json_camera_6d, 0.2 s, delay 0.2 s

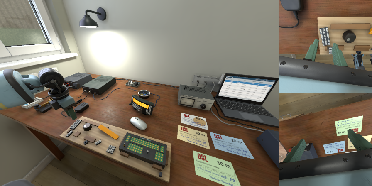R 381 178 177, 0 85 53, -95 -17 26, 110. L -351 116 482, 0 84 54, 84 29 -45, 36. Base. Camera 438, 0 -85 -53
{"right": {"position": [0.381, 0.178, 0.177], "rotation": [-0.313, 0.506, -0.804, -0.950, -0.167, 0.265], "gripper": 0.110}, "left": {"position": [-0.351, 0.116, 0.482], "rotation": [0.536, -0.452, 0.713, 0.844, 0.287, -0.453], "gripper": 0.036}, "base": [0.000, 0.000, 0.000]}

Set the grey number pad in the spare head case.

{"right": {"position": [0.381, 0.178, 0.177], "rotation": [-0.313, 0.506, -0.804, -0.950, -0.167, 0.264], "gripper": 0.110}, "left": {"position": [-0.352, 0.135, 0.494], "rotation": [0.179, -0.532, 0.828, 0.984, 0.100, -0.149], "gripper": 0.036}, "base": [0.000, 0.000, 0.000]}
